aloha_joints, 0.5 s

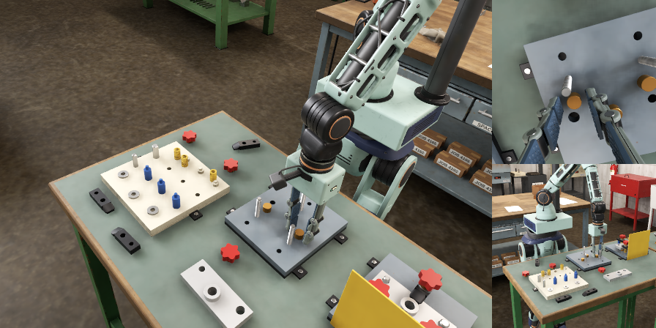R joints -49 37 -35 120 39 34 -13, 420 143 913, 0 0 -100, -1 -100 0, 36. Torso joints 424. Base. Camera 907 434 1543, -55 -53 -65, -73 68 7
[-0.861, 0.651, -0.607, 2.094, 0.672, 0.591, -0.219, 0.26, 0.424, 0.000, 0.000, 0.000]

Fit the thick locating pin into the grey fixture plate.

[-0.966, 0.513, -0.766, 2.081, 0.528, 0.745, -0.129, 0.26, 0.423, 0.000, 0.000, 0.000]
